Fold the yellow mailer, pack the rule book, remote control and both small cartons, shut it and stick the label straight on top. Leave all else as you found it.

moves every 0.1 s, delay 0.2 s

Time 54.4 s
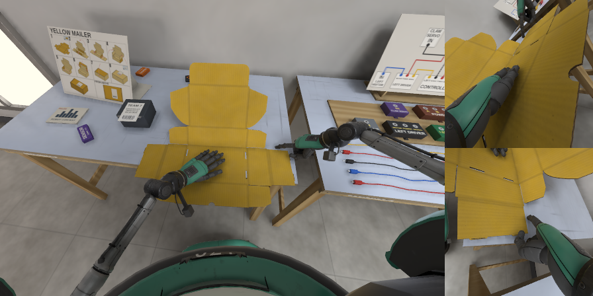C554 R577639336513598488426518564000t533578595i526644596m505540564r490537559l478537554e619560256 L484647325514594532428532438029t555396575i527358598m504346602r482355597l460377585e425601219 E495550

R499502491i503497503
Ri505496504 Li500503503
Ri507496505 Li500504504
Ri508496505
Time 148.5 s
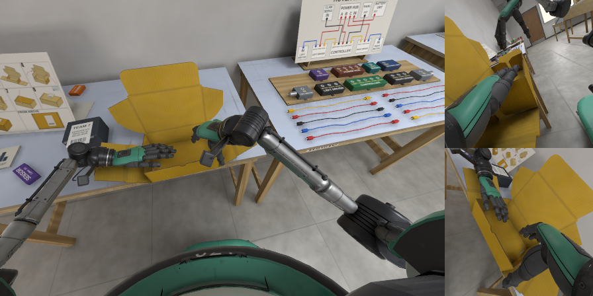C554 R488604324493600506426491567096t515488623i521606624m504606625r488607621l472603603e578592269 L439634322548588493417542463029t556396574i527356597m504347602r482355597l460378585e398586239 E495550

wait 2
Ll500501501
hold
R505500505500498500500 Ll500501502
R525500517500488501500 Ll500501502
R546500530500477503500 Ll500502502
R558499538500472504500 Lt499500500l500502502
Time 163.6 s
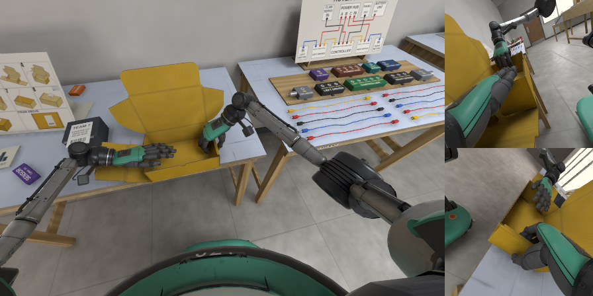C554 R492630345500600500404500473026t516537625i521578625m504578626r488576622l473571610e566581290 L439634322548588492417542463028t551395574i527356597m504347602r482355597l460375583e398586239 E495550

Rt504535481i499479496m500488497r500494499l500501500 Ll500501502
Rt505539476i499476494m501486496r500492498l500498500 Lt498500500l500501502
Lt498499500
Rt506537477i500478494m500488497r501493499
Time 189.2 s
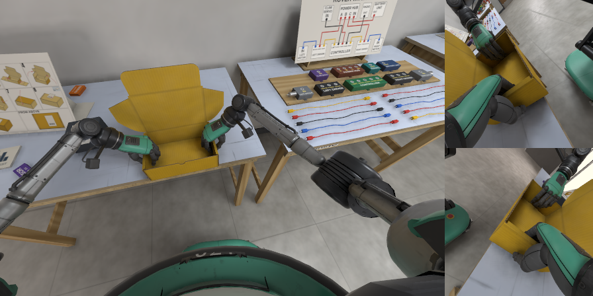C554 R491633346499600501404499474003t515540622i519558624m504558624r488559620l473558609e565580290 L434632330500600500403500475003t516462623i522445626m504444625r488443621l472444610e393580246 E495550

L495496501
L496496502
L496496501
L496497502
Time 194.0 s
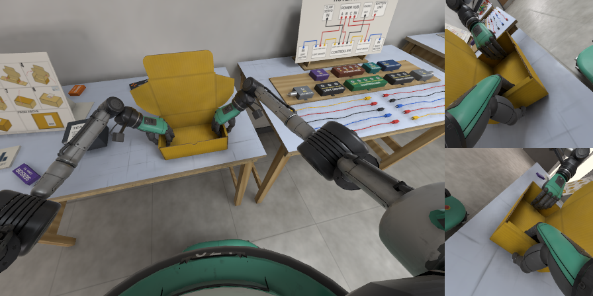C554 R501632366498600501403498476009t515538622i518562625m504562625r488562621l472561610e555569299 L443632352501600501403501477009t515466623i521442626m503441625r488440621l472441609e407579267 E495550

Rt500488502i502509500m500508500l501509500 Lt500510501l500490500
Rt500493501i502502500m500503500l501505500 L501499499r500495500l500493500
Ri501499501 L502498498i500499500
hold
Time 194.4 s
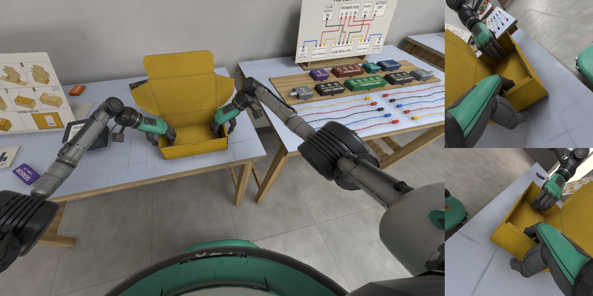C554 R501632366498600501403498476034t515524624i520573625m504572625r488572622l472573610e555569300 L443632352501600501403501476034t515477624i521428625m503429625r488428621l472428609e407579267 E495550

hold
hold
R500477500t500495501i500505500m500505501r500505500l500505500 L500477500t500504500i500496500m501496500r500496500l500496500
R500455500t500489501i500510500m500510501r500511500l500510500 L500454500t500510500i500490500m501490500r500490500l500491500
R501443500t500484500i500515500m500515500r500515500l500514499 L500442500t500515500i500486500m500486500r500485500l500486499
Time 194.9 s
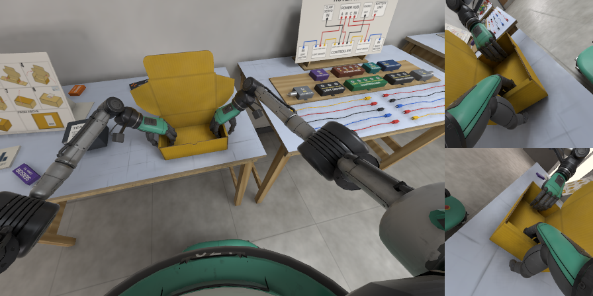C554 R501632366498600501403498476035t515522624i521572626m504572625r488572622l473575610e555569300 L443631351501600501403501476035t515478624i521428625m503428625r488428621l472425610e407580266 E495550

R504447498499502500500t500483500i500516500m500516500r500517500l500514497 L499446498500499500500t500517500i500484500m500484500r500484500l500485498
R519461491499506501500t500486500i500513500m500514500r500514500l500511497e533502494 L489460489500496500500t500515500i500486500m500486500r500486500l500488497
R535477481500511501500m500508500l500507498e551513481 L479477479500492499500i500491500
R546487474500514501500 L473487472500489499500l500497499
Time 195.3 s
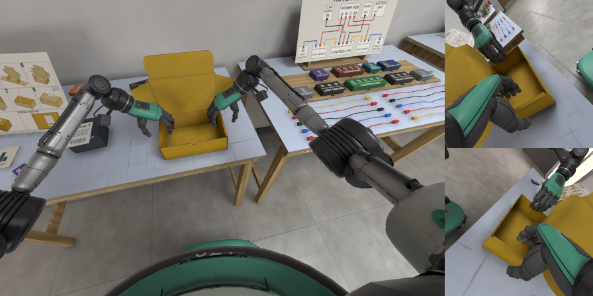C554 R501611366498600501403498476067t515506625i521588626m504588626r488589622l473590609e562567300 L443611351500600502403501476065t514493625i521413625m504413626r488412621l472410609e402575267 E495550

R548487472500515501500 L471487470501489499500e471492461
R549489473499516501500 L470487470500489499500
R548489474499516501500 L470488471500489499500
R548489474499515501500 L471489471500489499500
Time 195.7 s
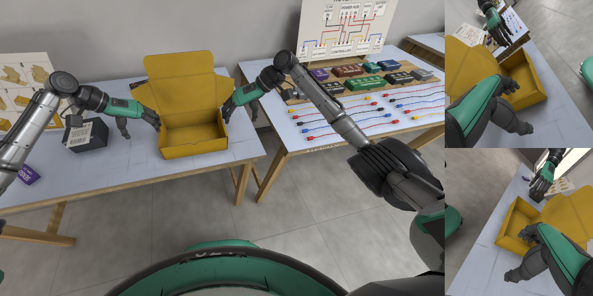C554 R518603357497600502400497494083t515498625i521595626m504596626r488597622l473595607e584572290 L433603341501600503407502463083t514502624i521404625m504404625r488404621l472403606e392573254 E495550

R549489474499515501500 L471488471500489499500
R549489474499515501500 L471488471500489499500
R548489474500515501500 L472488472500489499500
R545489475500514501500 L474489473500490500500
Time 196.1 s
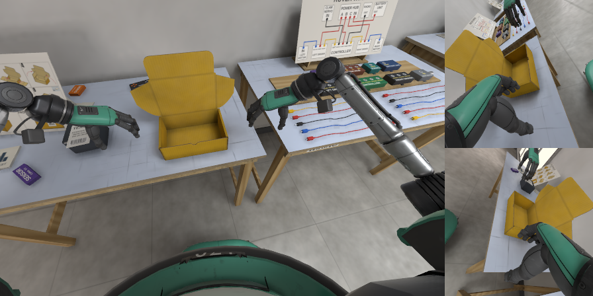C554 R538599346496600503401496517083t515498625i521595626m504596626r488597622l473595607e604571273 L420598329503600504415504448083t514502624i521404625m504404625r488404621l472403606e382567236 E495550

R542490477499513500500 L475490475500491500500
R538490479499512500500e521477460 L476490476499491499500
R537490479499511500500e508499460 L476491477499491499500
R538491478499511501500e498516460 L476491476499491500500
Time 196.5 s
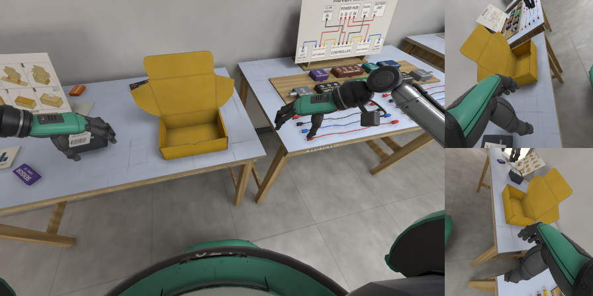C554 R557594336495600504407494537083t515498625i521595626m504596626r488597622l473595607e620560254 L409594318503600506423506436083t514502624i521404625m504404625r488404621l472403606e379562221 E495550

R543490476499513501500 L473490474500490500500
R547489474499515500500 L471489471500489499500
R550489473499516500500 L470489470499489499500
R550489473499515500500 L471489470499489499500
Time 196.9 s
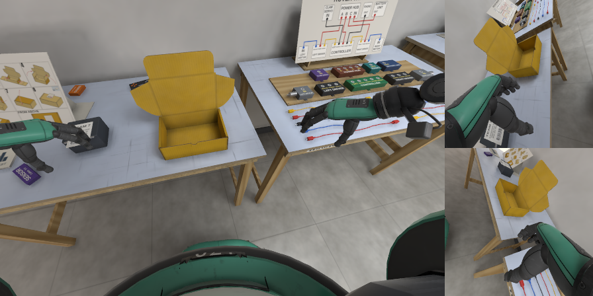C554 R573589327494600505415492552083t515498625i521595626m504596626r488597622l473595607e620564237 L399589308503600507433507426083t514502624i521404625m504404625r488404621l472403606e384568209 E495550

R549490473499515500500 L470490471499488499500
R548490474499515501500 L470490471500488499500
R548490473499515501500 L470489470500489499500
R544490475499514501500 L474490473500490499500
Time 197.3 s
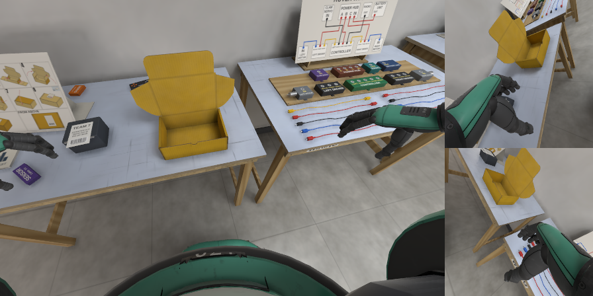C554 R593584316495600507428491569083t515498625i521595626m504596626r488597622l473595607e614572222 L387584296504600508446508416083t514502624i521404625m504404625r488404621l472403606e391573201 E495550

R528495484498509500500 L484494483499494500500
L494499494
hold
hold
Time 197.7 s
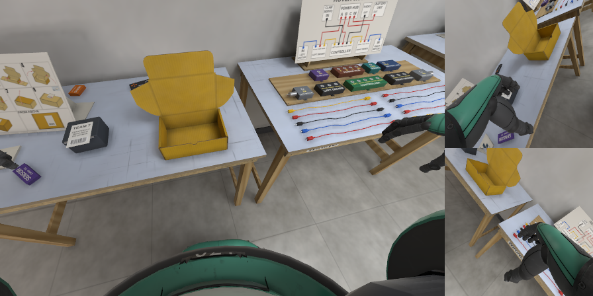C554 R610580307495600508442491581083t515498625i521595626m504596626r488597622l473595607e610574216 L377580285504600509458510410083t514502624i521404625m504404625r488404621l472403606e395575197 E495550

hold
hold
R500502500 L500503500
R500509500e497513504 L500509501e502513504
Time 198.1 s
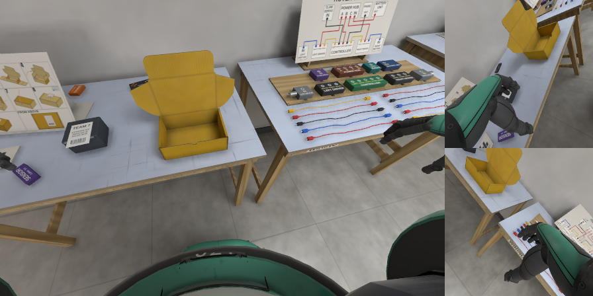C554 R610580307495600506443492581083t515498625i521595626m504596626r488597622l473595607e610574216 L376580285503600508458509410083t514502624i521404625m504404625r488404621l472403606e395575196 E495550

R500517501e494526508 L500517501e504525508
R500525501e492534509 L500524501e505533510
R500527501e492533507 L499528501e507533508
R500527500e493531506 L500527500499500500500e506531507
